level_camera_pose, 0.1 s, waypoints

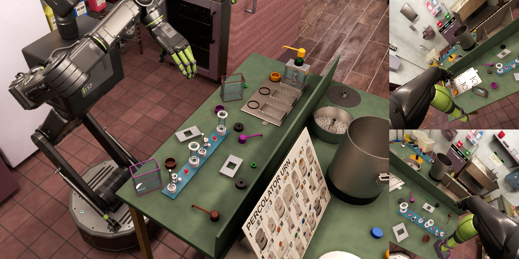R -58 617 856, 0 100 0, 85 0 -53, 96, tips 15 -12 123, 21 106 124, 4 106 125, -13 107 122, -28 104 102. L 93 594 1262, 0 100 0, -85 0 53, 96, tips 15 12 123, 21 -106 124, 4 -106 125, -13 -107 122, -28 -104 102. Base. Camera 1066, -1 73 69, 100 1 0
R486654464500600500585500447096t500500500i500500500m500500500r500500500l500500500 L523648566500600500415500553096t500500500i500500500m500500500r500500500l500500500 B500500500

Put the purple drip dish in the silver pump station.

L523649565 B501595464
